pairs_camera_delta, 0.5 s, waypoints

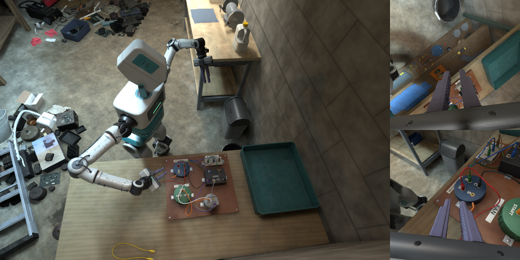R -197 260 1303, 39 -15 91, 61 78 -14, 20. L 87 -350 1491, 22 87 45, 91 -2 -41, 20. Base. Camera 1411, 6 -51 -86

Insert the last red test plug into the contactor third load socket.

R: position x=-26 y=+17 z=-19 rotation rx=+0.0 ry=-35.0 rz=+4.2 | L: position x=+0 y=+0 z=+0 rotation rx=+0.0 ry=-0.1 rz=+0.1 | base forward=+0 left=+0 turn_left=+0.0
